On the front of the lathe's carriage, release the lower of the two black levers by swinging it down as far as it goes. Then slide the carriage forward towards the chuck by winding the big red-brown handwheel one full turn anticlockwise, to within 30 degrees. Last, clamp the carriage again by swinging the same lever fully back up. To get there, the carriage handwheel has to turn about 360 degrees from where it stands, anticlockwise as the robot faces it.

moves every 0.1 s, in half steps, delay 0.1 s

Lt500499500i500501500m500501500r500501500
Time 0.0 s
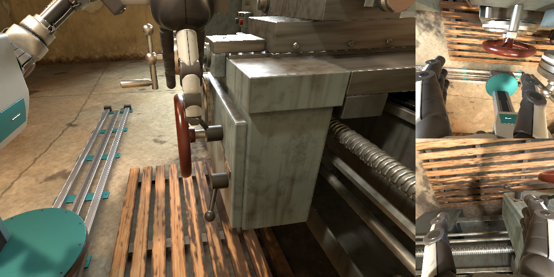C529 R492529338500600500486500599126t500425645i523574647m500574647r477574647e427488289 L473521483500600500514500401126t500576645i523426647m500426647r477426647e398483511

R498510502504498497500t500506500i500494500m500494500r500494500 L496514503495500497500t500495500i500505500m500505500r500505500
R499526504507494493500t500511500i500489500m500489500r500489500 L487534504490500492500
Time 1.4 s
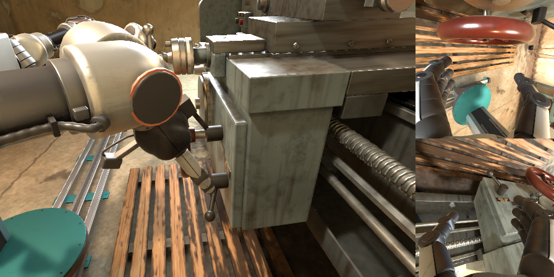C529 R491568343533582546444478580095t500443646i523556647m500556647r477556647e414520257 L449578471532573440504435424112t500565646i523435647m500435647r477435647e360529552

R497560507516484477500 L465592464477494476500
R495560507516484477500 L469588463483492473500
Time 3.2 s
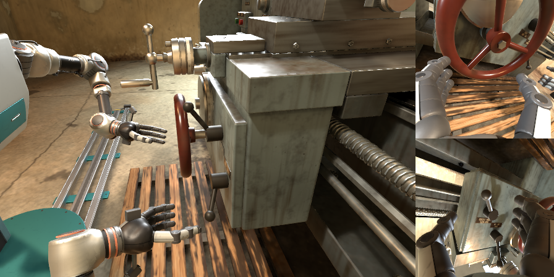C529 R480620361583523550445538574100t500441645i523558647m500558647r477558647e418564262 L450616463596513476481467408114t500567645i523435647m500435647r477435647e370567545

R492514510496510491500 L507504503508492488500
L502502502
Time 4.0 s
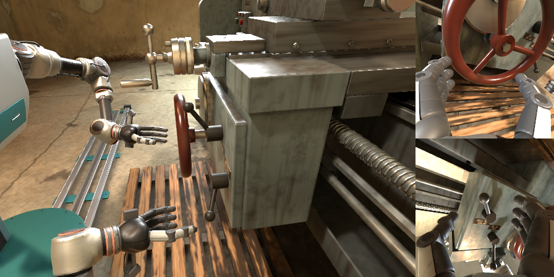C529 R481622363586521546450545574089t500446645i523554647m500554647r477554647e420568266 L451616466598508483486471405103t500561645i523440647m500440647r477440647e371569544

R546510520480494489500i500489500m500489500r500489500e532498531 L513500538501478494500i500512500m500512500r500512500
R549510524478496490500t500504500i500489500m500489500r500489500e537496536 L520500541501476494500t500495500i500512500m500512500r500512500
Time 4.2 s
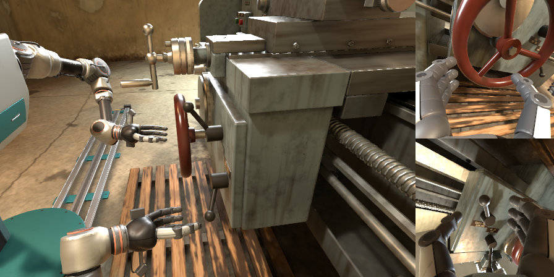C529 R486624365586520546450552569077t500452645i523547647m500547647r477547647e424568269 L452616470599506491493471404090t500556645i523448647m500448647r477448647e371571544

R547512526480496491500t500504500i500489500m500489500r500489500 L526500540499474494500t500496500i500512500m500512500r500512500
R543510523484496493500t500506500i500488500m500488500r500488500 L539500536499474494500t500494500i500512500m500512500r500512500
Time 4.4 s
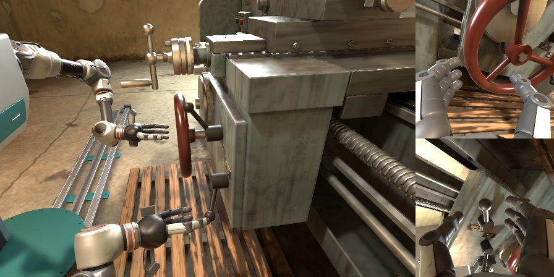C529 R491625368586521546451559564069t500453645i523540647m500540647r477540647e427568273 L455616475600504500501471404081t500554645i523455647m500455647r477455647e372572543

R538508518489498494500t500508500i500488500m500488500r500488500 L552502529501476494500t500492500i500512500m500512500r500512500
R529506513493498495500t500509500i500488500m500488500r500488500 L557500522499482496500t500490500i500512500m500512500r500512500
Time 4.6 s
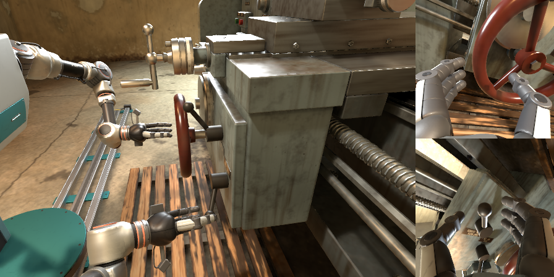C529 R496626370586521546452563561059t500457645i523534647m500533647r477533647e430568276 L461616479600501509509471405071t500551645i523462647m500462647r477462647e375575540

R518504511496498499500t500511500i500487500m500487500r500487500 L555500514500490498500t500490500i500512500m500512500r500512500e532504484
R511502506496500499500t500512500i500487500m500487500r500487500 L544500508t500490500i500512500m500512500r500512500e528498487
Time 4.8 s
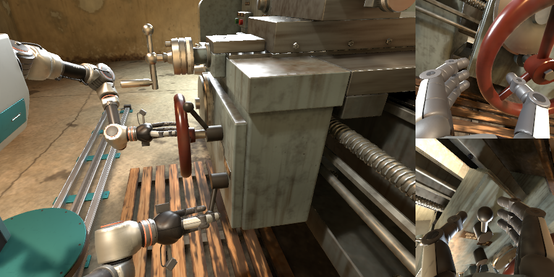C529 R498626372586521546452565559047t500462645i523526647m500526647r477526647e431568277 L467616481599500513513471405059t500545645i523468647m500468647r477468647e379575539

R507502503t500512500i500494500m500494500r500494500 L531500505500498500500t500490500i500512500m500512500r500512500
Rt500512500i500494500m500494500r500494500 L516500501t500488500i500512500m500512500r500512500
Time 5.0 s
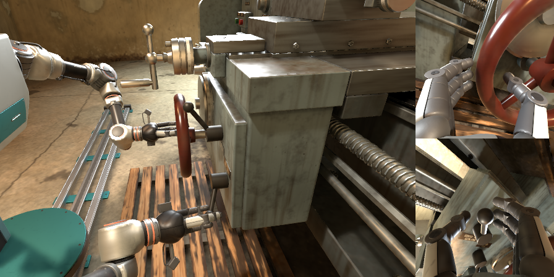C529 R499627372586521546453566559035t500468645i523520647m500521647r477520647e431568278 L471616481599500514513471405047t500540645i523475647m500475647r477475647e381575538

R500500500t500513499m500500499 L506500499t500488500i500512500m500512500r500512500
Rt500502499i500497499m500496499r500497499 Lt500487500i500505500m500502500r500505500
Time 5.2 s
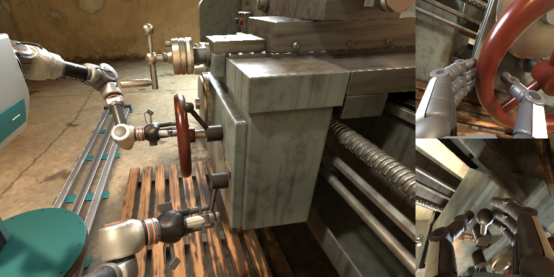C529 R499627372586521546453566559028t500475645i523518647m500520647r477518647e431568278 L472616481599500514514471405035t500533646i523482647m500480647r477481647e381575538

Rt500507497i500495498m500492498r500495498 Lt500487499i500501499m500499499r500500499
Rt500510495i500492497m500489497r500492497 Lt500487499i500499499r500498499
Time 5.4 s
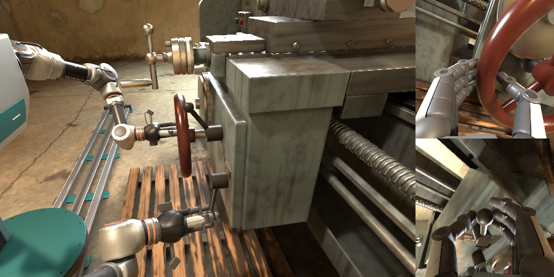C529 R499627372586521546453566559025t500477644i523516646m500520647r477516646e431569278 L472616481599500514514471405028t500527646i523483647m500481647r477482647e381575538

R500502502504500501500t500514494i500492497m500488496r500492497 L500498498t500495499i500504499m500505499r500505499
R499506506509502504500t500514494i500493497m500487495r500493497 Lt500489496i500511497m500512497r500512497
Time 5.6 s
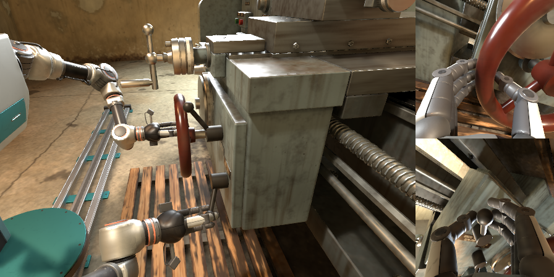C529 R499627372586520546453565560022t500479643i523511644m500519647r477511645e431569278 L472616481599500514513471405027t500524646i523481647m500479647r477480647e381575538

R496512513516504509500t500516494i500493498m500484495r500492498 Lt500482492i500516495m500517495r500517495
R494518521525506514500r500493498e503518516 Lt500477490i500516494m500517494r500517494
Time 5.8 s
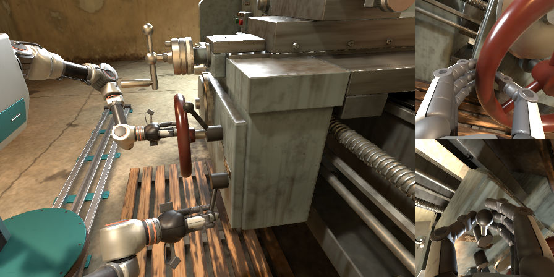C529 R499627373587520546452560564021t500478643i523507643m500516646r477510644e431570279 L472616481599500514514471405025t500524645i523484647m500482647r477483647e381575538

R491522528529506517500t500518494m500488497r500495499 Li500516494r500516494
R488524535532506519500t500518493i500499500m500495498r500497499 Lt500477490i500515495
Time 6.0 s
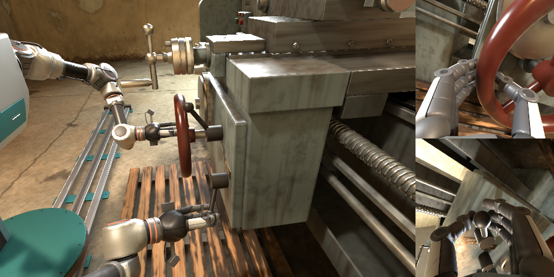C529 R499629375587520545451550571017t500477644i523505643m500512645r477508644e432572281 L472616481599500514514471405024t500524645i523484646m500482647r477484647e381575538

R486520537534506518500t500516495i500501501m500497499r500499500
R486514535534506518500t500513495i500502501m500498499r500500501
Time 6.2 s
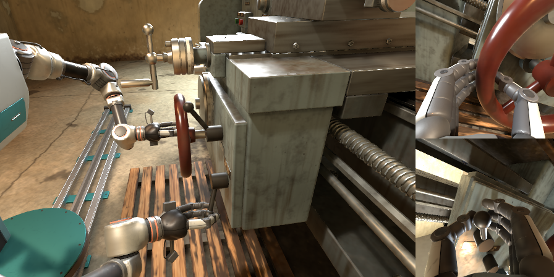C529 R499631379587520546450537578017t500478644i523505643m500513646r477508644e432576283 L472616481599500514514471405024t500524645i523485647m500482647r477484647e381575538

R484510535532508519500t500511496i500503501r500501500
R484508537532508519500t500509497i500503501m500498499r500501500e502524524
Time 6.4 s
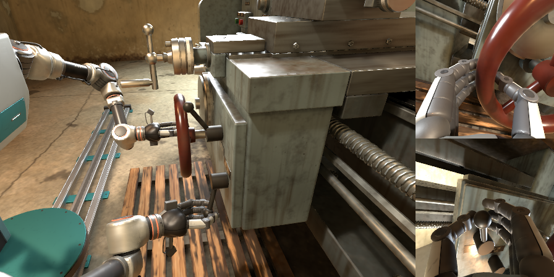C529 R498632382587521546450523584018t500477644i523506643m500513646r477508645e431579285 L472616481599500514514471405024t500524645i523485647m500482647r477484647e381575538

R486506537531506517500t500508497i500503501m500499499
R486502535527506513500
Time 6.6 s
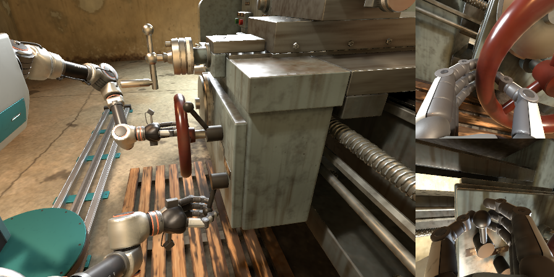C529 R498633386586521546452510587018t500476644i523508644m500513646r477509644e431581287 L472616481599500514514471405024t500524645i523485647m500482647r477484647e381575538

R487500529520504511500m500500501
R490498522t500513495m500499500r500499500
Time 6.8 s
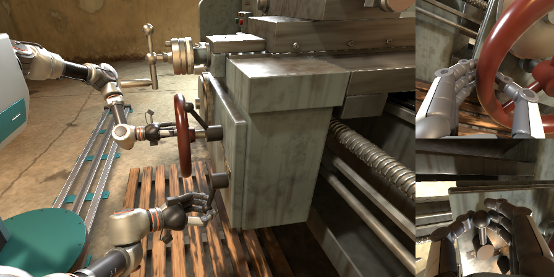C529 R497633389586521546453501588020t500476644i523508644m500513646r477509644e431583289 L472616481599500514514471405024t500524645i523485647m500482647r477484647e381575538

R490498514t500514495i500499500m500497500
Ri500498500m500495499r500498500
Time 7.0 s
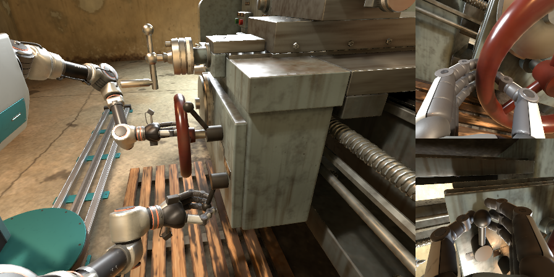C529 R497633390586521546453500588019t500477644i523508644m500514646r477508644e431584290 L472616481599500514514471405024t500524645i523485647m500482647r477484647e381575538

Rm500496499
Rt500512496i500499500m500497499
Rt500511497m500498499
Rt500505498m500499499 L497502496498500498500
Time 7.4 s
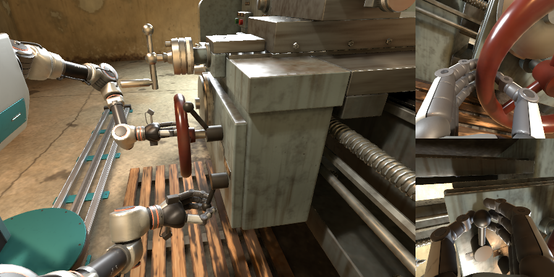C529 R497633390586521546453500588019t500476644i523507644m500513647r477507644e431584290 L472616481599500514514471405024t500524645i523485647m500482647r477484647e381575538

R492498503t500501500m500499500 L497508494491500497500
R492500501t500499500i500501500m500501500r500502500 L499518492483502497500
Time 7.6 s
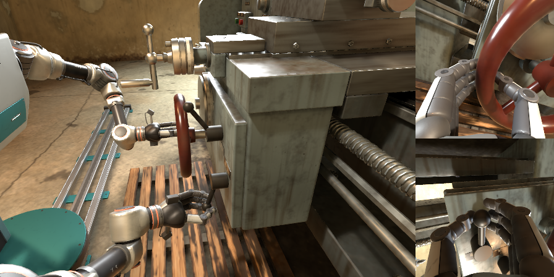C529 R497633390586521546453500588020t500475645i523507644m500513646r477507644e431584290 L472617481599500515514468406024t500524645i523485647m500482647r477484647e381576537

R494500499i500502500m500502500r500503500 L498532486473502497500
R497500496t500500499i500503500m500503500r500504500 L498546478459500495500
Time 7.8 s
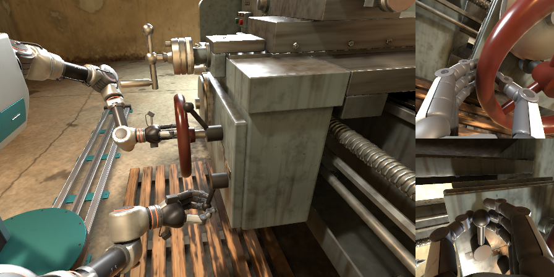C529 R496633390586521546453500588023t500473645i523507644m500514647r477508644e431584290 L472620480599499514513459410024t500524645i523485647m500482647r477484647e382578536

R499500496498500498500t500499499i500504500m500503500r500504500 L500558467446500493500
R500500498495498497500t500492500i500515502m500513500r500514502 L502564453435502491500
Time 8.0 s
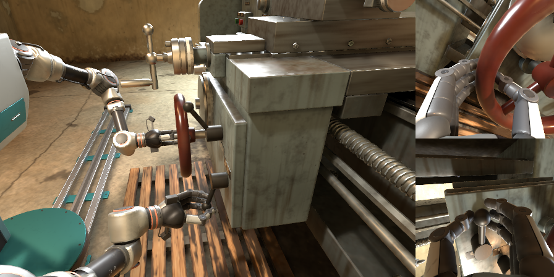C529 R496633389586521546453501588026t500473644i523509644m500517647r477511644e431584290 L473626477599499515512442419023t500524645i523485647m500482647r477484647e383583532

R500500498493498497500t500488500i500519502m500515499r500519502 L505564438425502491500e517560448
Rt500491501i500518502m500515500r500517502 L507558426421500490500e520562440
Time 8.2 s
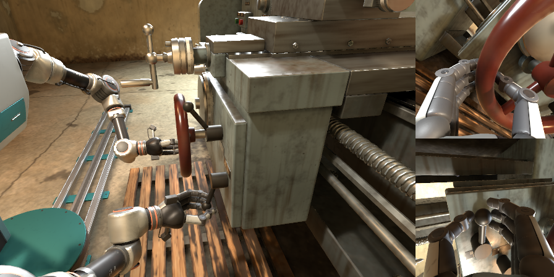C529 R496633389586521546452503588039t500468645i523519646m500525647r477520646e431583289 L474632471599500514509422438023t500523644i523485647m500483647r477484647e384590527

R500500498498500498500t500496500m500507500 L507546417421500490500e515562434
R500500500498500498500t500501500m500502500 L509532413419502490500e510558433
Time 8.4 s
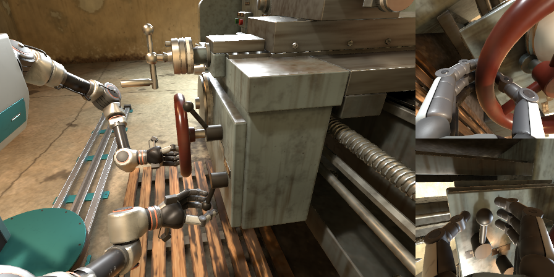C529 R496633389586521546452505588050t500464645i523528646m500532647r477528646e431583289 L475638463599499515505407464023t500523644i523485647m500483647r477484647e386596520

R500500502t500503500r500502500 L508520407419502490500e510552433
R501500504t500503500 L507504405421500490500e512546433
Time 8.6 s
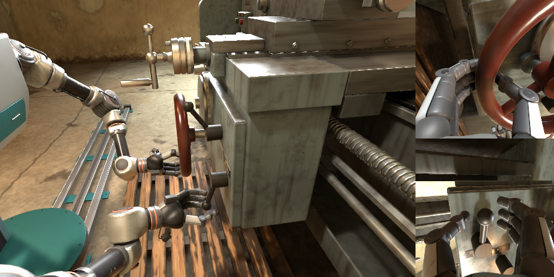C529 R496633389586521546452505588049t500465645i523530647m500531647r477530647e431583290 L476640454599500514501400494023t500523644i523486647m500483647r477484647e387602512

Ri500501500r500501500 L508490407421500490500
R498500502 L508474409419502488500
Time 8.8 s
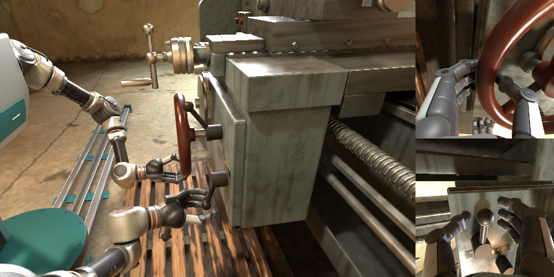C529 R496633390586521546452505588047t500466645i523530647m500531647r477530647e431583290 L478639444599500515497403523023t500523644i523486647m500483647r477484647e389607505

R499500504 L507462413419502488500
L506448420421502488500e509522450
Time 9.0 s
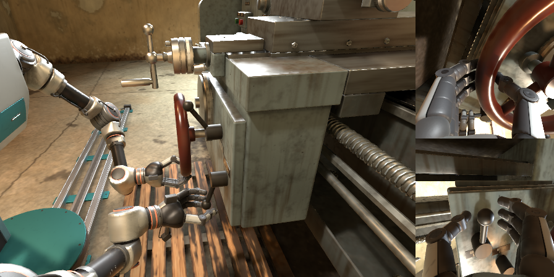C529 R496633390586521546452505588047t500467645i523530647m500531647r477530647e432584290 L479635435599500515492415552023t500524644i523486647m500483647r477484647e389610499

R498498502 L506436430421502488500e510516455
R498498502 L504424440419500488500e505514460
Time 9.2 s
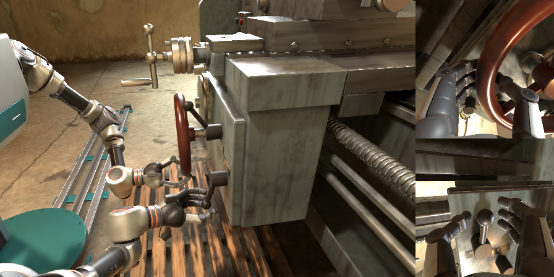C529 R496633390586521546452505588047t500467645i523531647m500531647r477530647e432584290 L480629427599500514489434574023t500524644i523486647m500483647r477484647e390612494

R501500504 L501416451419500488500e502512467
R501500504 L500410465421500488500e500510476
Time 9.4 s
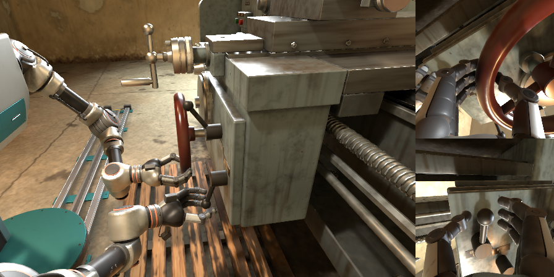C529 R496633391586521546452505588047t500467645i523531647m500531647r477530647e432584291 L481620422599501515487460591023t500524644i523486647m500483647r477484647e391613490

R498498502 L498406480420500486500e497508482
R498498502 L497404494420500486500e494508489
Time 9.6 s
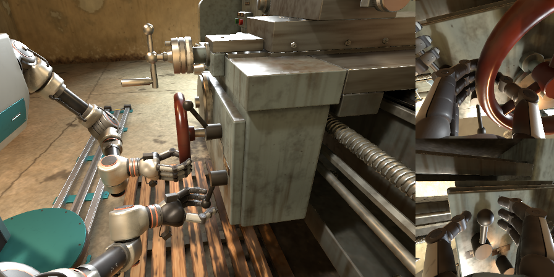C529 R496633391586521546452505588047t500467645i523531647m500531647r477530647e432584291 L481610420599501515486489598023t500524644i523486647m500483647r477484647e391614488

R498500502 L494402509420500486500e491508496
R499500504 L492406524418500486500e488508502
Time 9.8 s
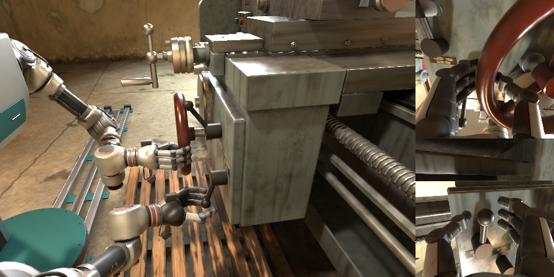C529 R496633391586521546452505588047t500467645i523531647m500531647r477530647e432584291 L481600421599501514486520597023t500524644i523486647m500483647r477484647e390615487

R499498504 L490410536418500486500e483508507
R499498504 L489416551421500488500e476508512
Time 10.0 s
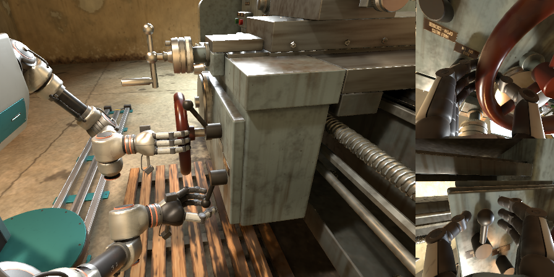C529 R496633392586521546452505588047t500467645i523531647m500531647r477530647e432584291 L480591424599501514488549586023t500524644i523486647m500483647r477484647e388615488

L487424563421498488500e471510517
R499500504 L485436574420498486500e463512523
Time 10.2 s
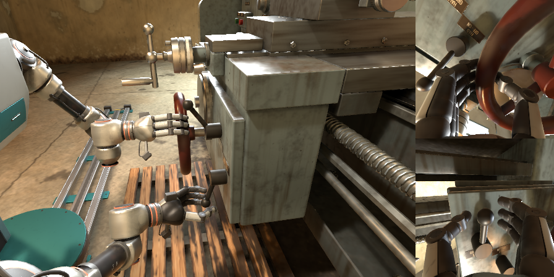C529 R496633392586521546452505588047t500467645i523531647m500531647r477530647e432584292 L479582431599501514490573568023t500524644i523486647m500483647r477484647e386616490

R499500504 L485448584420498486500e456514526
R499498504 L482460591421498488500e446516528
